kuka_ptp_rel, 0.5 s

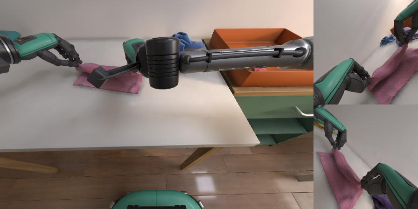R joints 118 29 -94 121 30 -69 83, 563 75 863, 44 18 -88, 81 36 47, 0, tips 17 42 124, 23 53 126, 6 50 125, -12 47 122, -28 49 109. L joints 55 91 -32 118 98 -25 -6, 597 284 863, 41 -25 -88, -77 43 -48, 1, tips 15 -40 124, 21 -55 127, 2 -56 126, -12 -47 122, -27 -49 109. Torso joints 82. Base. Head 0 32. Camera 244 0 1089, 60 0 -80, 0 -100 0

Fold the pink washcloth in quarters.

R: PTP_REL {A1 -2.16, A2 1.86, A3 -3.71, A4 6.56, A5 -9.47, A6 -1.19, A7 5.16}
L: PTP_REL {A1 4.16, A2 8.46, A3 -13.15, A4 4.63, A5 21.39, A6 13.38, A7 -21.30}
L: GRIP(0.0)
L: SET_index({index_x -0.4, index_y 1.2, index_z -0.5})
SET_torso({t1 -1.3})
